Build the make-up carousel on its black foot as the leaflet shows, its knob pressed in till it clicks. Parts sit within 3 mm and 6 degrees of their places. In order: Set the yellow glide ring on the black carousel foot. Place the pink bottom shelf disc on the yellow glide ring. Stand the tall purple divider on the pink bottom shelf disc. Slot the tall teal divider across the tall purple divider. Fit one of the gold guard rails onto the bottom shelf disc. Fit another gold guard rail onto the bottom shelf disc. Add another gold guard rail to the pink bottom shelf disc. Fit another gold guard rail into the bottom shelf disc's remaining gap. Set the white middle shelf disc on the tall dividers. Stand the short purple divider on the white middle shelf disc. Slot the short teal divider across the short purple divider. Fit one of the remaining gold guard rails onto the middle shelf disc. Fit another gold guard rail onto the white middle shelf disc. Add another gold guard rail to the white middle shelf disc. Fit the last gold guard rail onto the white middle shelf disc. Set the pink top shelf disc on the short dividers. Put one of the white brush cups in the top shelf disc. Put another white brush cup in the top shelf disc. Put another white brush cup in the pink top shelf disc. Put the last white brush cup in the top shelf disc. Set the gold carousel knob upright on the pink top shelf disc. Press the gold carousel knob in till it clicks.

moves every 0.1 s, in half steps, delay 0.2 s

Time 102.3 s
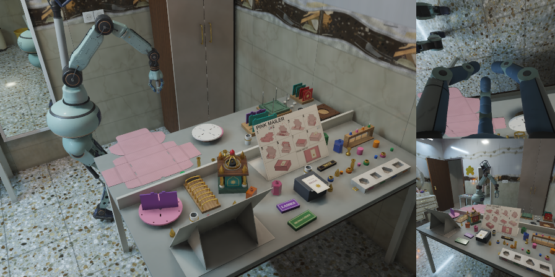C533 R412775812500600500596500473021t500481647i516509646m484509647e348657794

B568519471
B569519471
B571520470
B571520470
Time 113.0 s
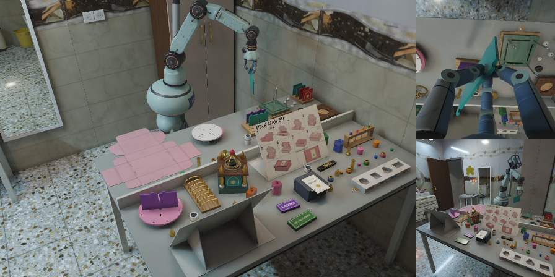C533 R562741794500600500600500501001t500491646i506506645m495506646e484646816

B466489513
B462488515
B458486516
B454485517
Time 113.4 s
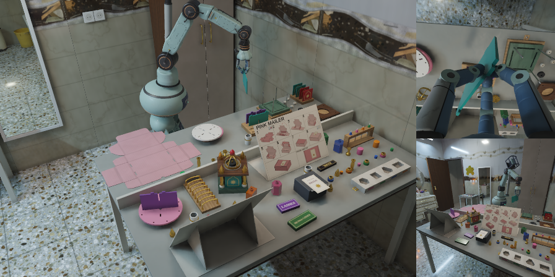C533 R550741796500600500600500504001t500491646i506506645m495506646e472646816

B450483519
B447482520
B444481521
B441480522
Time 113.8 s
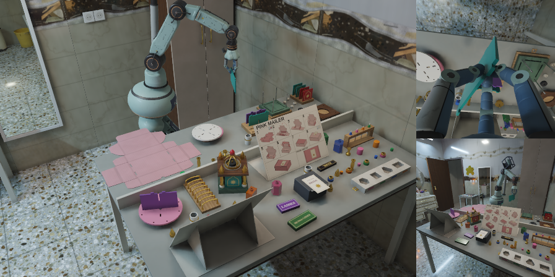C533 R531741800500600500600500510001t500491646i506506645m495506646e451646815

B438479523
B436478524
B435478525
B433477526
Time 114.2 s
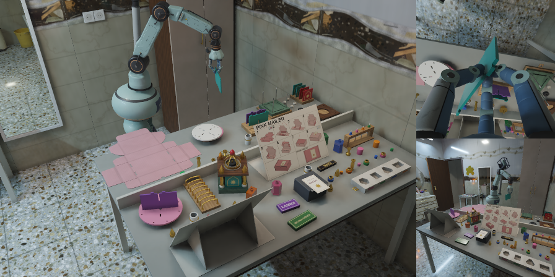C533 R505741802500600500599500517001t500491646i506506645m495506646e425646812

B431477526
B430476526
B430476526
B432477526
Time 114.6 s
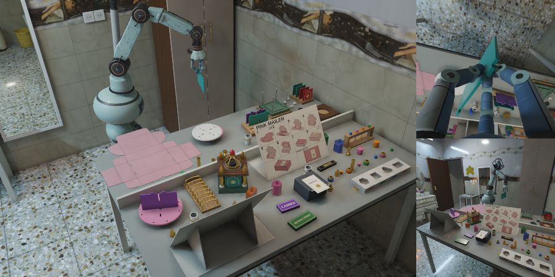C533 R476741803500600500597500524001t500491646i506506645m495506646e395646806

B432477526
R502500501 B432477526
B434477525
B436478524
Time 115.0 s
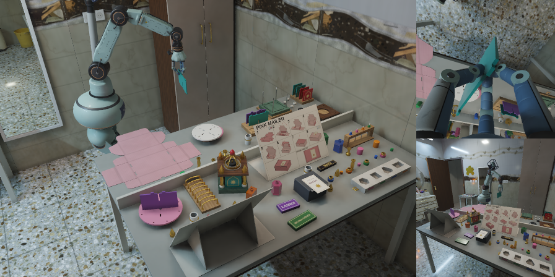C533 R446741802500600500595500532001t500491646i506506645m495506646e365646798

B437479524
B440480523
B442481522
B446482520
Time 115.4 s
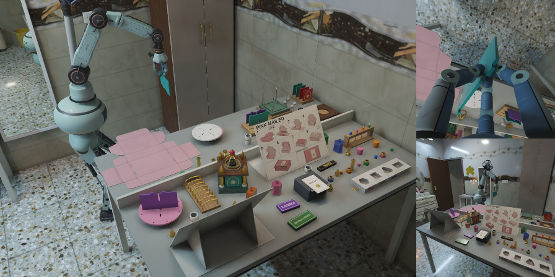C533 R417740797500600500592500539001t500491646i506506645m495506646e337646789

B449483519
B454484517
B457486516
B461487515
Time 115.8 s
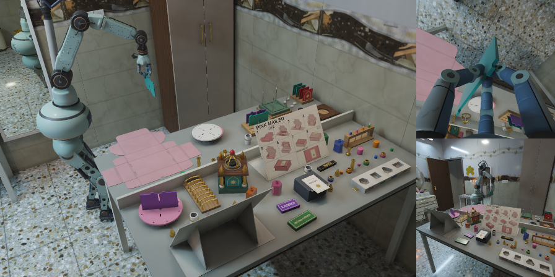C533 R394740793500600500589500545001t500491646i506506645m495506646e315646779

B465489514
B470490511
B474492509
B480494508
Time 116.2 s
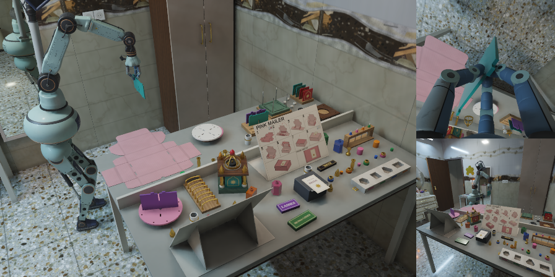C533 R377740789500600500587500549001t500491646i506506645m495506646e299646771

B486495506
B490497504
hold
B499498499
